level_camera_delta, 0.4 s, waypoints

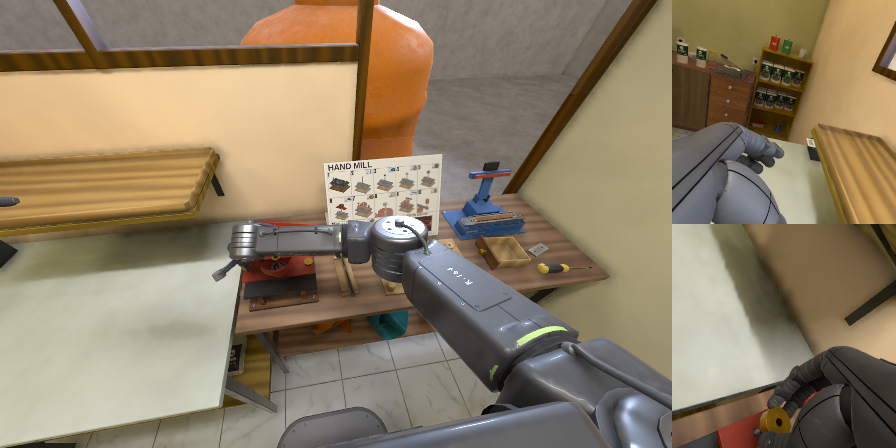R -253 528 353, 0 100 2, -69 -1 72, 18, tips 13 23 105, 21 52 105, 5 54 105, -9 36 47, -18 35 42. L -466 187 198, -36 56 74, 90 0 44, 81, tips 13 10 103, 18 -89 104, 3 -89 105, -11 -90 102, -24 -88 86. Base. Head -9 46. Camera 668, 0 72 70, 100 0 0

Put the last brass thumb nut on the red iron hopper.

R500509500501500500485t501512497i498495498m499494498r500500500l500500500 L500500500 B500500500
